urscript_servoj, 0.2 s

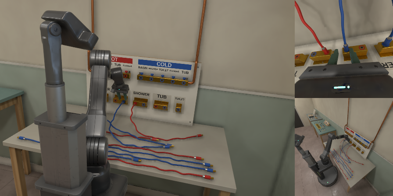R joints -17 44 64 -13 49 29, 742 106 974, 42 -4 -91, 10 100 0, 36. Torso joints 397. Base. Camera -701 -380 1531, 92 19 -34, 23 -97 6
servoj([-0.3006, 0.7648, 1.1172, -0.2223, 0.8626, 0.5077])
rq_move(172)
set_torso([0.397])
set_base([0.000, 0.000, 0.0000])

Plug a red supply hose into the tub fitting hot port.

servoj([-0.2695, 0.6799, 1.2602, -0.2943, 0.8278, 0.6733])
